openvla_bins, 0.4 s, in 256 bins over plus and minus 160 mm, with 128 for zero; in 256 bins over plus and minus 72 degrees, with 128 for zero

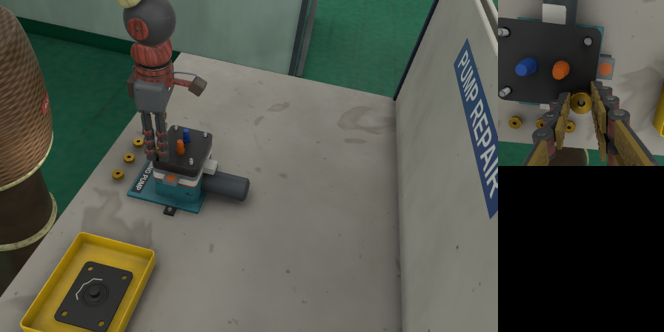R -185 -40 845, -10 70 71, -9 70 -71, 25. Camera 737, 10 -70 -71

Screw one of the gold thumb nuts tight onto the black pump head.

128 128 128 128 128 128 77
